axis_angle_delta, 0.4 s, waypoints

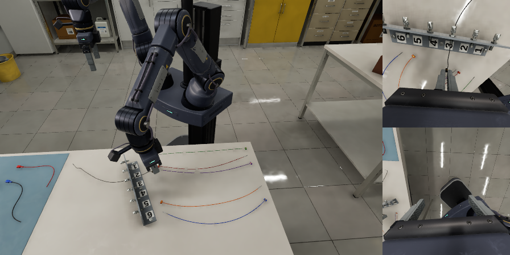R 388 -134 255, 0 1 -100, -61 -79 0, 110. L 502 325 52, -15 5 -99, -36 -93 1, 5. Camera 767 721 634, -57 -50 -66, -66 75 0

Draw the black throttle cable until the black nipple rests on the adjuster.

right position: 0.0 0.0 0.0
left position: 0.3 -0.1 0.0; rotation: 0.26 0.70 0.66 1.6; gripper: 0.0
